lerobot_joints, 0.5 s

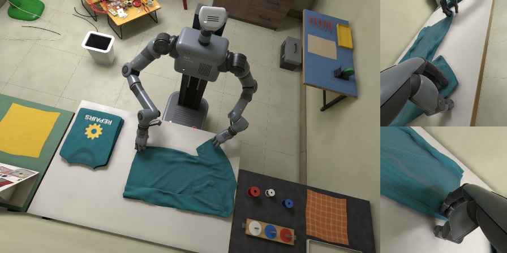R joints 20 44 -38 110 17 -66 51, 593 -185 18, 7 1 -100, 100 3 7, 29, tips 17 24 123, 26 70 124, 6 70 125, -15 71 121. L joints -17 35 1 133 53 -71 -25, 430 260 19, 6 -4 -100, -72 69 -7, 30, tips 17 -24 124, 26 -70 125, 6 -70 124, -15 -70 121. Torso joints 620. Base. Camera 948 31 1324, -40 2 -92, -24 96 13
{"right_j1.pos": 19.9, "right_j2.pos": 44.1, "right_j3.pos": -38.1, "right_j4.pos": 109.7, "right_j5.pos": 16.7, "right_j6.pos": -65.7, "right_j7.pos": 50.7, "right_grip.pos": 31, "right_thumb_x.pos": 16.8, "right_thumb_y.pos": 23.7, "right_thumb_z.pos": 123.3, "right_index_x.pos": 25.6, "right_index_y.pos": 69.9, "right_index_z.pos": 124.4, "right_middle_x.pos": 5.6, "right_middle_y.pos": 69.5, "right_middle_z.pos": 124.6, "right_ring_x.pos": -14.7, "right_ring_y.pos": 70.5, "right_ring_z.pos": 121.3, "left_j1.pos": -16.8, "left_j2.pos": 35.2, "left_j3.pos": 0.9, "left_j4.pos": 132.5, "left_j5.pos": 53.2, "left_j6.pos": -71.4, "left_j7.pos": -24.6, "left_grip.pos": 31, "left_thumb_x.pos": 16.6, "left_thumb_y.pos": -23.8, "left_thumb_z.pos": 124.0, "left_index_x.pos": 25.6, "left_index_y.pos": -69.8, "left_index_z.pos": 124.7, "left_middle_x.pos": 5.6, "left_middle_y.pos": -70.2, "left_middle_z.pos": 124.2, "left_ring_x.pos": -14.7, "left_ring_y.pos": -70.1, "left_ring_z.pos": 120.8, "t1.pos": 620.1, "forward.pos": 0.0, "left.pos": 0.0, "turn_left.pos": 0.0}

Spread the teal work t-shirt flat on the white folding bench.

{"right_j1.pos": 19.9, "right_j2.pos": 43.9, "right_j3.pos": -38.3, "right_j4.pos": 109.4, "right_j5.pos": 16.5, "right_j6.pos": -65.5, "right_j7.pos": 50.7, "right_grip.pos": 16, "right_thumb_x.pos": 16.7, "right_thumb_y.pos": 29.1, "right_thumb_z.pos": 123.4, "right_index_x.pos": 25.3, "right_index_y.pos": 62.3, "right_index_z.pos": 124.4, "right_middle_x.pos": 5.6, "right_middle_y.pos": 59.7, "right_middle_z.pos": 124.7, "right_ring_x.pos": -13.1, "right_ring_y.pos": 58.4, "right_ring_z.pos": 121.4, "left_j1.pos": -16.9, "left_j2.pos": 35.1, "left_j3.pos": 0.9, "left_j4.pos": 132.3, "left_j5.pos": 53.3, "left_j6.pos": -71.1, "left_j7.pos": -24.8, "left_grip.pos": 12, "left_thumb_x.pos": 16.4, "left_thumb_y.pos": -33.8, "left_thumb_z.pos": 123.2, "left_index_x.pos": 25.1, "left_index_y.pos": -60.0, "left_index_z.pos": 124.8, "left_middle_x.pos": 5.6, "left_middle_y.pos": -62.5, "left_middle_z.pos": 124.7, "left_ring_x.pos": -14.2, "left_ring_y.pos": -60.5, "left_ring_z.pos": 120.8, "t1.pos": 619.7, "forward.pos": 0.2, "left.pos": 0.0, "turn_left.pos": 0.0}
